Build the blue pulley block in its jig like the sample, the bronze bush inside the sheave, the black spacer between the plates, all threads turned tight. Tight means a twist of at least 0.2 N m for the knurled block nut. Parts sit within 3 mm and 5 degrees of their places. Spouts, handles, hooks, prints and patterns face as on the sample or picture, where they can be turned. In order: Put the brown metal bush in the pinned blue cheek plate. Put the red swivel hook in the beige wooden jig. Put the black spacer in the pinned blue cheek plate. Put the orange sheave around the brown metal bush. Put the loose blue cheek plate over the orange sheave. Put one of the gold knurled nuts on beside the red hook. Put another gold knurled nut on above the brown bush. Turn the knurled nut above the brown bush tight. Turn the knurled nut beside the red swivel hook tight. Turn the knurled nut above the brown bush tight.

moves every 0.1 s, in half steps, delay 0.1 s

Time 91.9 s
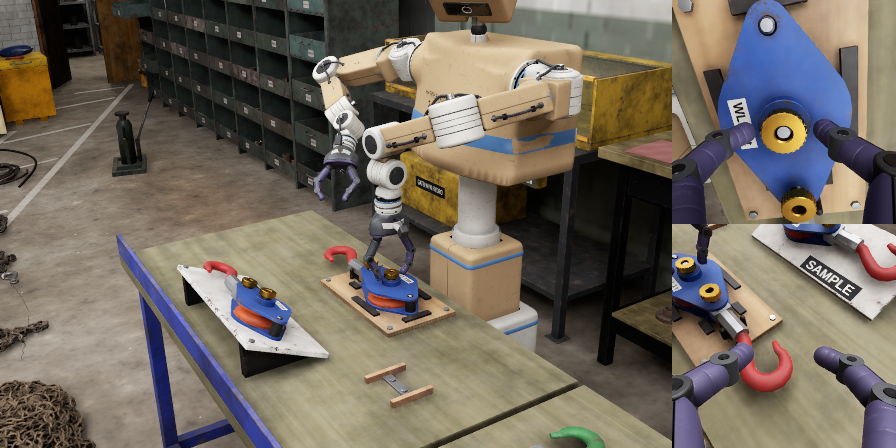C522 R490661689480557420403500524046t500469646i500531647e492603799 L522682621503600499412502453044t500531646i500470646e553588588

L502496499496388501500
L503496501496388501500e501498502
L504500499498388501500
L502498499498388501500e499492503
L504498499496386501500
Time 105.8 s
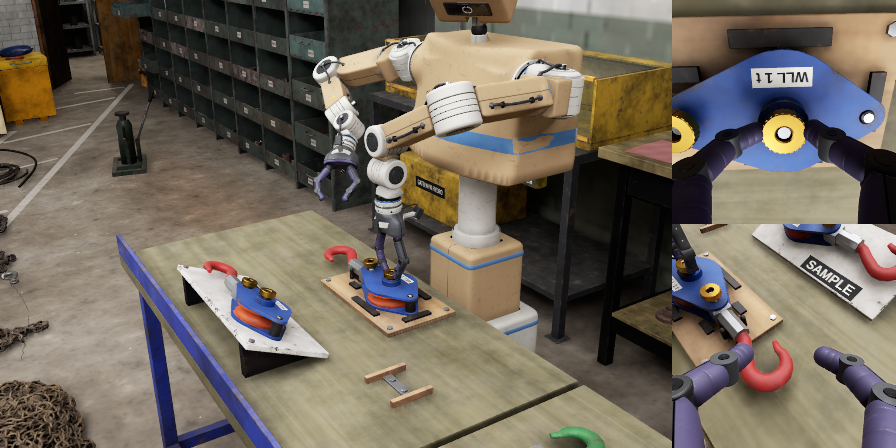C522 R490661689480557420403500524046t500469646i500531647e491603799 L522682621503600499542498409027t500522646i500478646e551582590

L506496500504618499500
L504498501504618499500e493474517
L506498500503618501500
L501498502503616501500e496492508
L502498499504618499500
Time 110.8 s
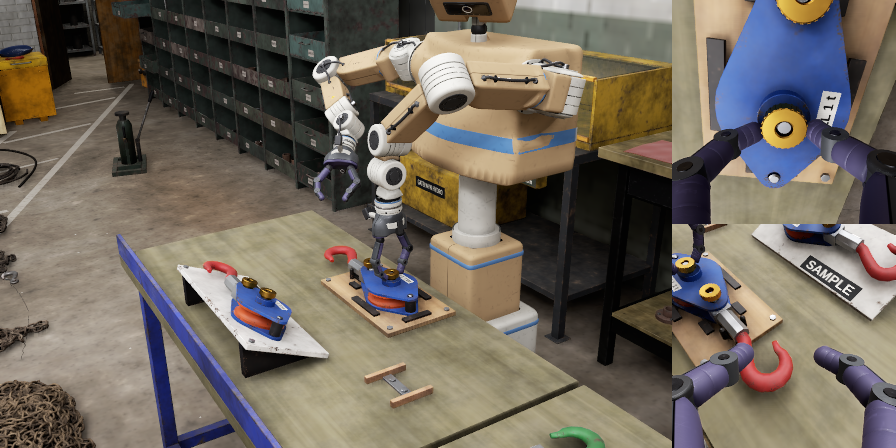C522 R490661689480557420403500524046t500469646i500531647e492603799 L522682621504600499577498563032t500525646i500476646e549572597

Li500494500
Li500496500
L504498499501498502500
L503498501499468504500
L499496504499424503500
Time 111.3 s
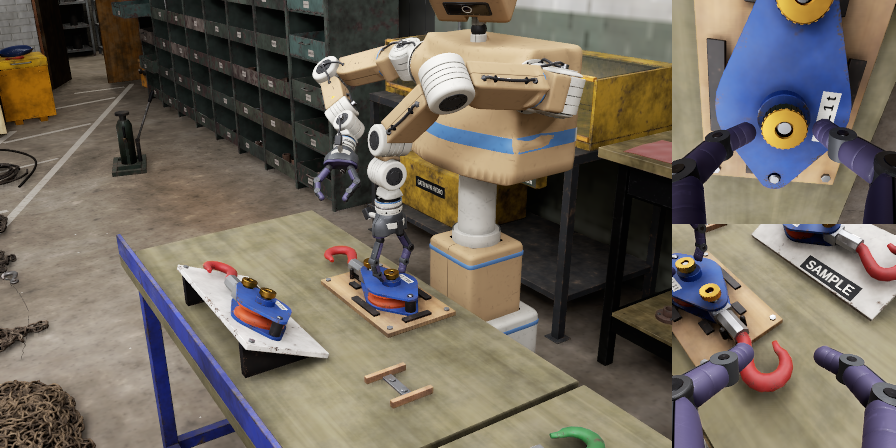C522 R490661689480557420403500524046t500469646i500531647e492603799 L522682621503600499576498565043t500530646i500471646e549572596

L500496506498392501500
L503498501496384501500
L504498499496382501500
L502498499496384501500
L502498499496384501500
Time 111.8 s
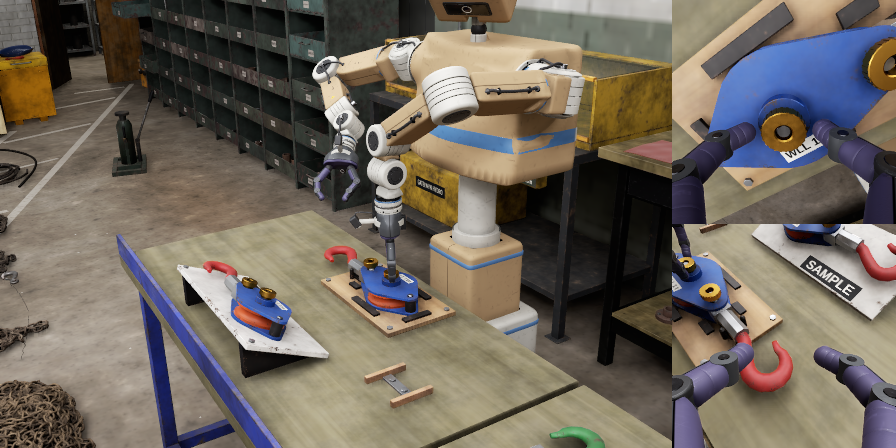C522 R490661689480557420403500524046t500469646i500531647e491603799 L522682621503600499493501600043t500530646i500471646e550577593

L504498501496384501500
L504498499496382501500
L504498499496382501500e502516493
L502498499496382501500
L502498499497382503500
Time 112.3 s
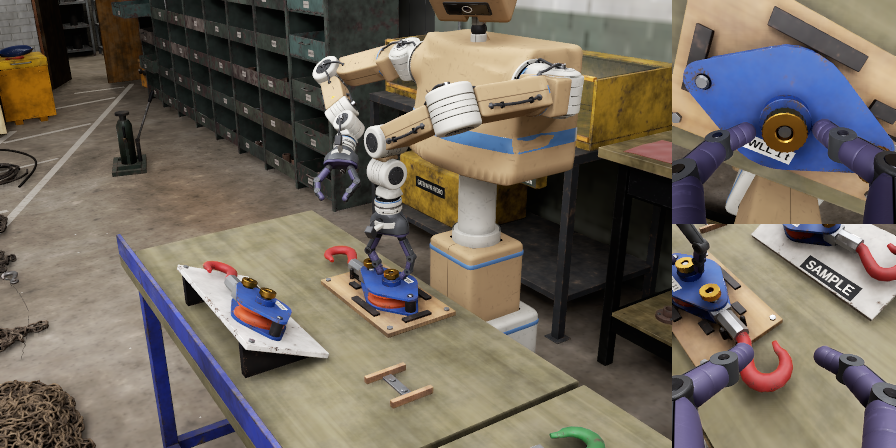C522 R490661689480557420403500524046t500469646i500531647e492603799 L522682621503600499411503545043t500530646i500471646e552583590

L503498501497384503500
L504498501498384501500
L504498499498384501500
L504498499496384501500e500506500
L504498499496382501500
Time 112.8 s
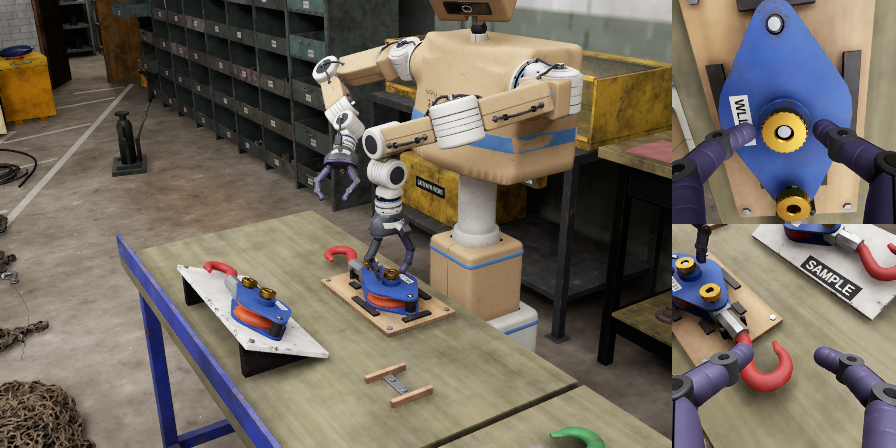C522 R490661689480557420403500524046t500469646i500531647e492603799 L522682621503600500410502456043t500530646i500471646e553588587

L503496501498384501500e497494503
L502498499498382501500
L502498499496382501500e495498506
L504500499496380501500e499500503
L502496499498382501500e497492503
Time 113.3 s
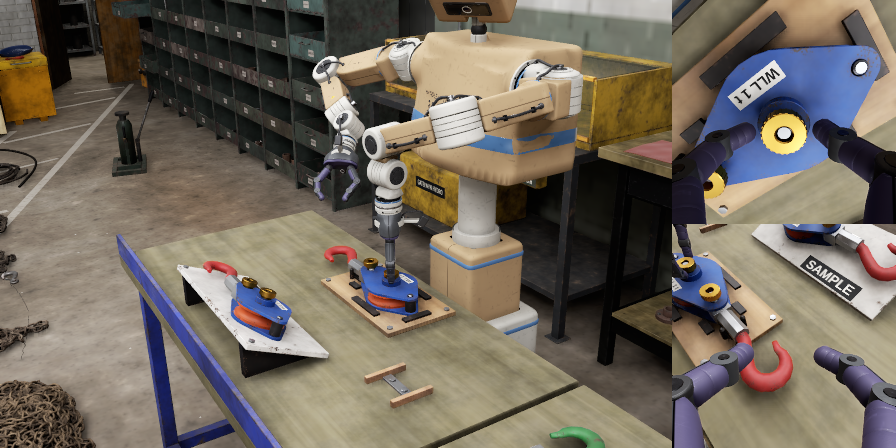C522 R490661689480557420403500524046t500469646i500531647e492603799 L522682621503600499502499400043t500530646i500471646e553589588

L504498499498384501500e500500500
L504496499496382501500e502504499
L504498499496382501500e497500503
L504498499498382501500
L502498499498380501500e497496503
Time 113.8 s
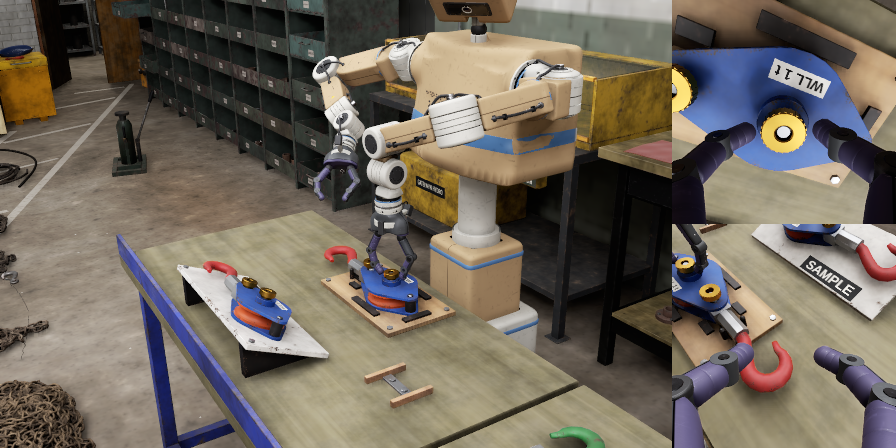C522 R490661689480557420403500524046t500469646i500531647e492603799 L522682621503600499586497450043t500530646i500471646e553588588

L504498499496386501500
L502496499496426501500
L504498501500468500500
hold
L504498499501500502500
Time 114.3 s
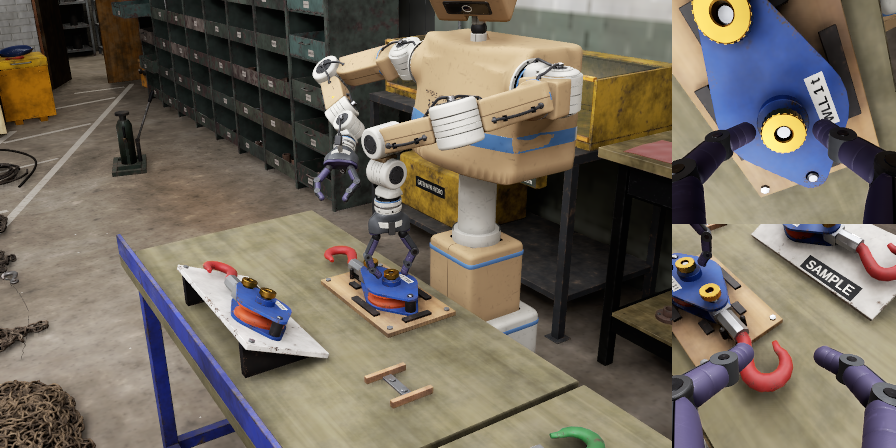C522 R490661689480557420403500524046t500469646i500531647e492603799 L522682621503600499599497513043t500530646i500471646e553589588

hold
hold
L502496499t500496500i500504500
hold
Lt500496500
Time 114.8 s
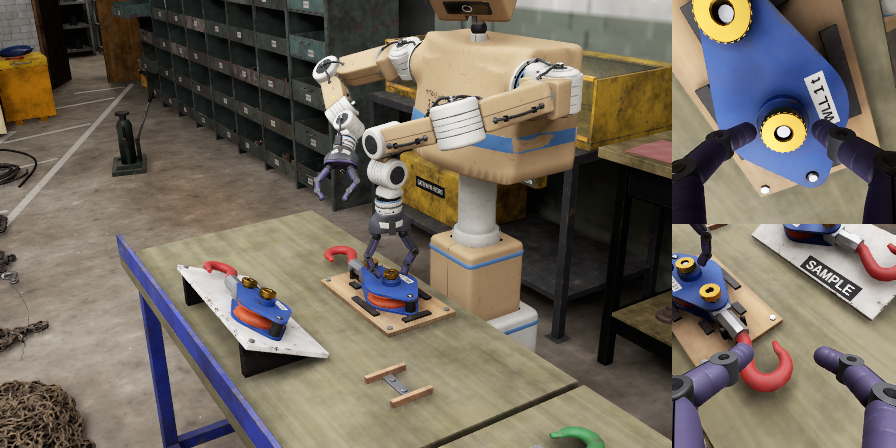C522 R490661689480557420403500524046t500469646i500531647e492603799 L522682621502600499599498513040t500528646i500472646e553589587

Lt500496501i500504501
Lt500496501i500504501
Lt500495500i500504500
Lt500500499i500505500
L502498499500508500500t500493498i500509498
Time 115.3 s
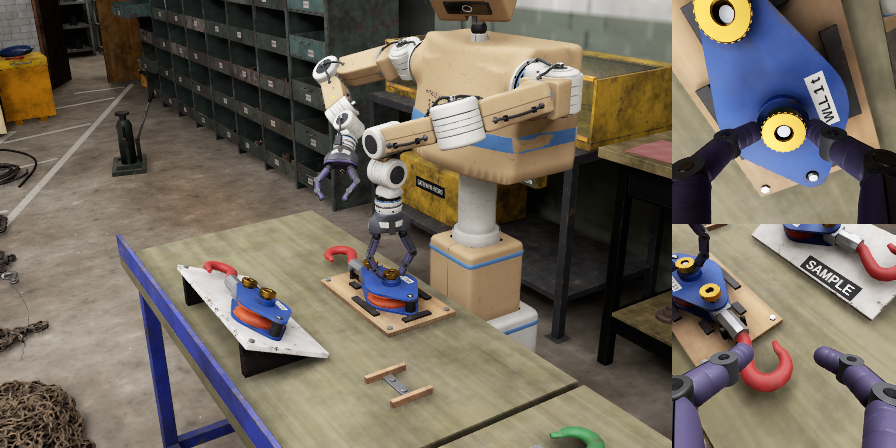C522 R490661689480557420403500524046t500469646i500531647e492603799 L522682621502600499599498513031t500524647i500476647e553589587

L502498499502544499500t500483494i500523491e494486506
L504498499502584499500t500473488i500535482
L504498499502608499500t500472487i500538480
L504496499502614499500
L504496505504614499500
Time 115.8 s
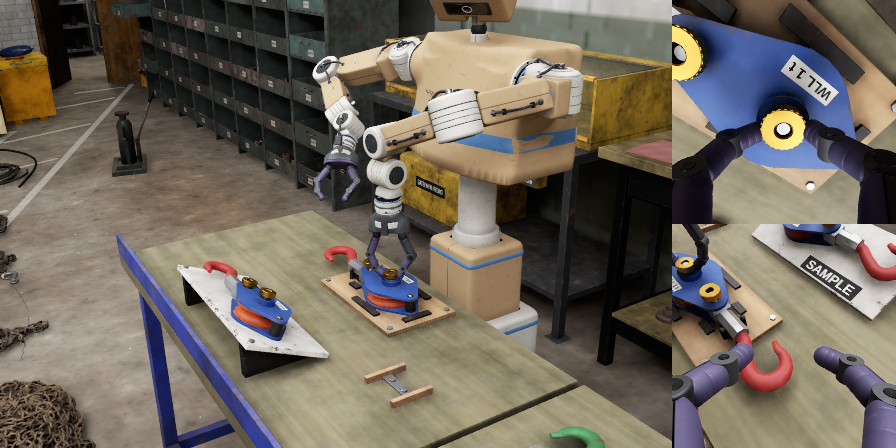C522 R490661689480557420403500524046t500469646i500531647e492603799 L522682620502600498590497456026t500521645i500479646e552586588

L507496508506616498500t500474489e493476513
L512496513505618496500t500476489e491474518
L517496516505618496500e492476515
L523498514503616495500
L530498509503620495500
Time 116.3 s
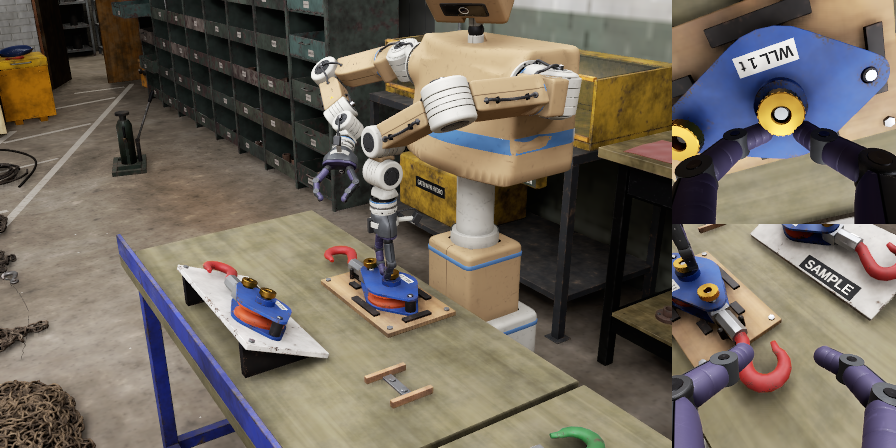C522 R489661689480557420403500524046t500469646i500531647e492603799 L518682620500600499514499401012t500514643i500486645e551580591

L535496504502620493500
L539496496502616493500t500481491i500528482
L539494490500616494500t500483492i500526483e499486504
L538494482500616494500t500483493i500524484e499490504
L535496477498616492500t500482492i500524484e500496500
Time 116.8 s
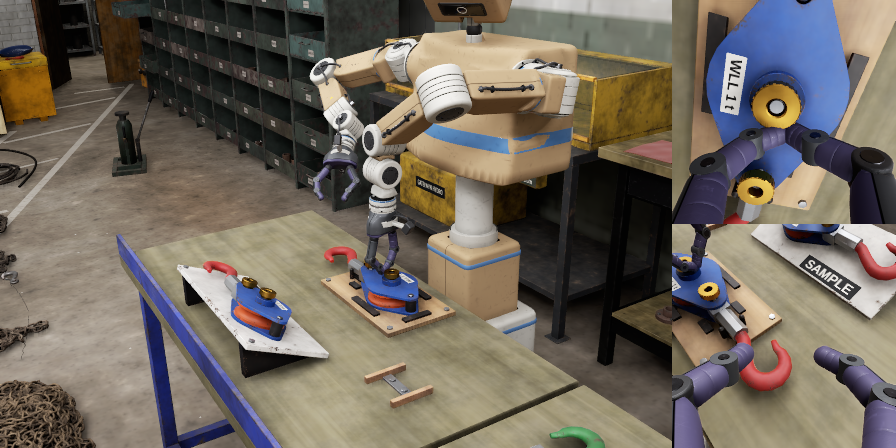C522 R490661690480557420403500524046t500469646i500531647e492604799 L518682625499600501423500436000t500508641i500497642e550576594

L533496473496614493500t500504504i500496504e501506496
L530498470496612495500t500502503i500496504e501500497
L527500464496610495500t500499501i500495504e500500500
L520500462494570495500t500494499e500500500
L514500464t500491499
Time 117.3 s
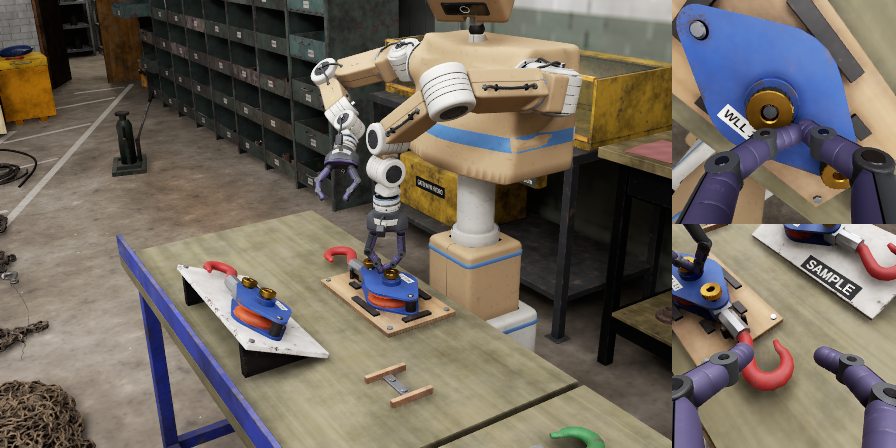C522 R490660690480557420403500524046t500469646i500531647e491604798 L521682626501600502404501528000t500517648i500507641e550576593

L512500465493502498500
Lt500489498
Lt500488497
L503498497500500500500t500490496i500490504
Lt500481491i500503497
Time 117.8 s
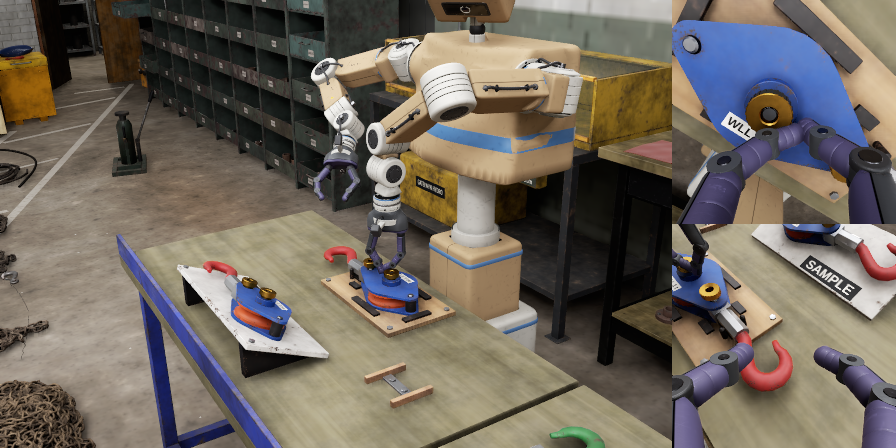C522 R490661690480557420403500524046t500469646i500531647e491604798 L521682626502600502406501534000t500517649i500508641e550576593

Lt500473485i500516487
Lt500470482i500523481
Lt500471483
L503496503500500500500t500476487i500517487
Lt500483491i500509493
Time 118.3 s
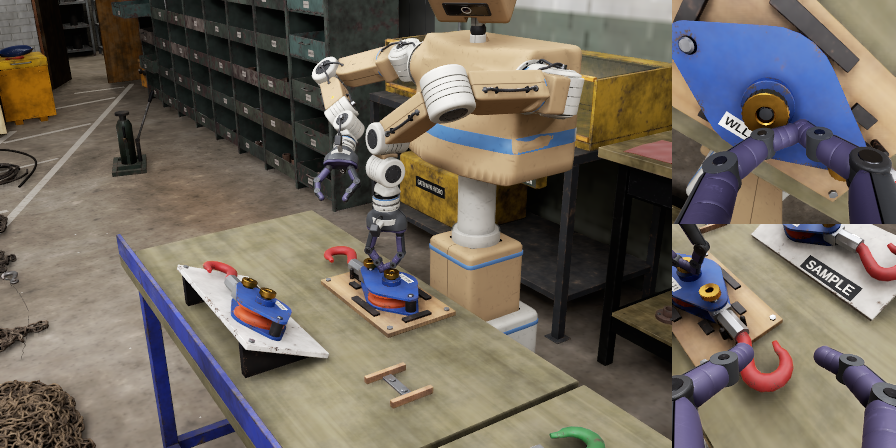C522 R490661689480557420403500524046t500469646i500531647e491604798 L520682626501600502406500535000t500513647i500505641e550576594

Lt500491495i500501498
Lt500498499i500492503
Lt500499499
L502498499500500500500
L504498499i500494503
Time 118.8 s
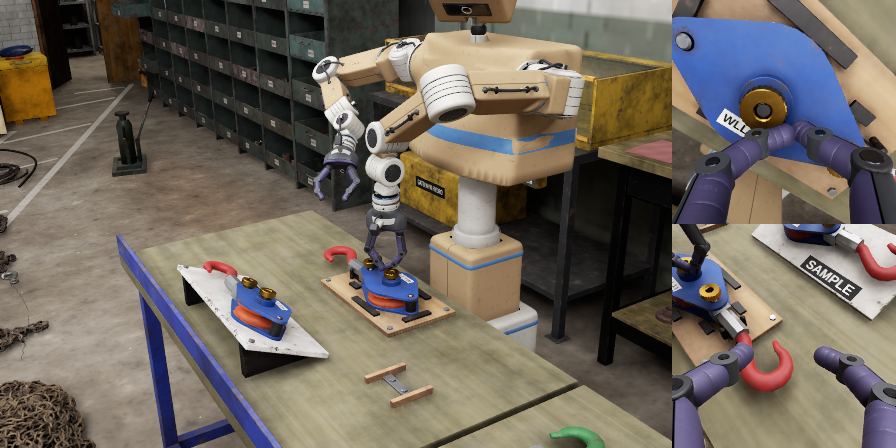C522 R490661689480557420403500524046t500469646i500531647e491603799 L520681627501600503406500535000t500514646i500501641e549576594

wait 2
Lt500498499
hold
Lt500504500i500488504
Lt500514501i500475505
Lt500520501i500467505
Li500467505
Lt500507499i500466505
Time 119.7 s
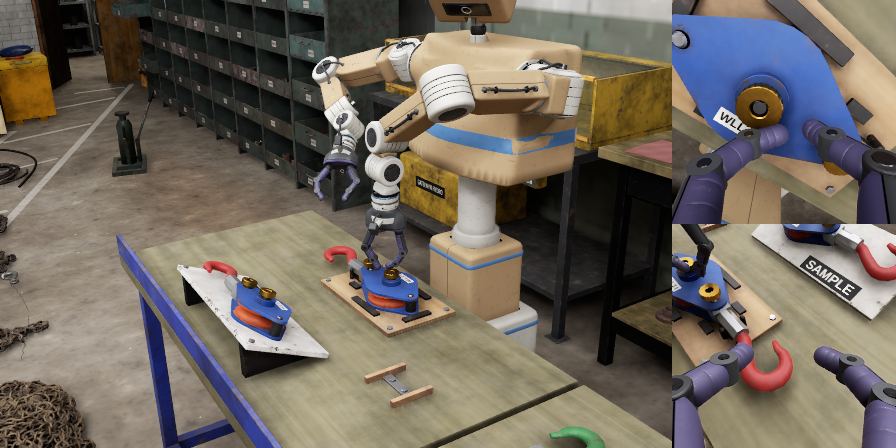C522 R490661690480557420403500524046t500469646i500531647e491604799 L520681628501600503407500536016t500526647i500494641e549576595

Li500467505
Lt500499500i500469505
L503504491500498500500t500499500i500476503
L503500497498484501500t500498500i500502500
L507500496497474499500i500512500
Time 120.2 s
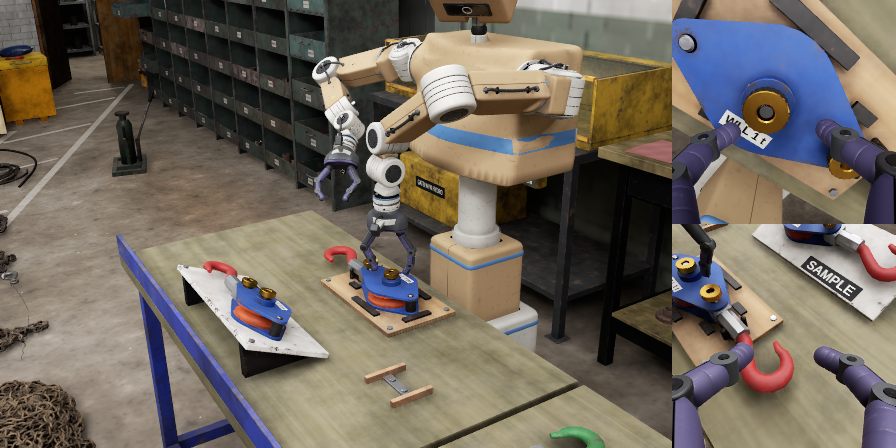C522 R490661689480557420403500524046t500469646i500531647e491604798 L521682626501600503406500535060t500532646i500456647e550576594

L507498496497480499500i500514499
hold
L501498497501498502500i500505500
L502498499t500499500
hold
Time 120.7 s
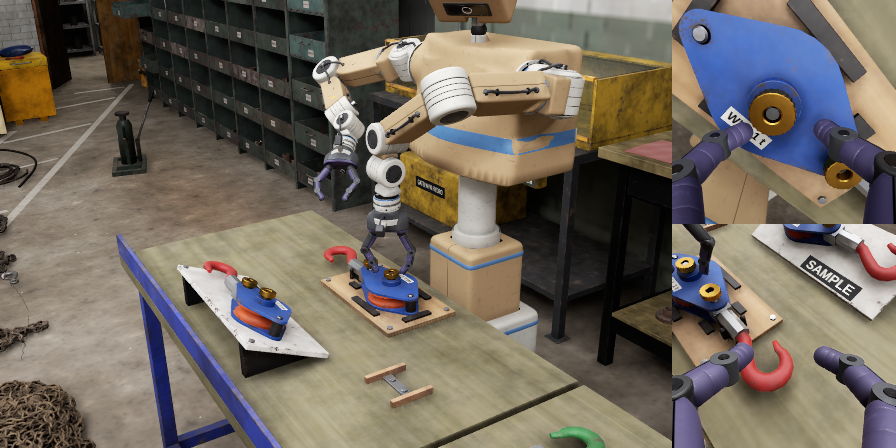C522 R490661689480557420403500524046t500469646i500531647e491603799 L521682625502600502403501523046t500531646i500469646e550577594

L503496497i500501500
L507498483
L512498471500492500500
L509498476499456498500
L507498489499416498500
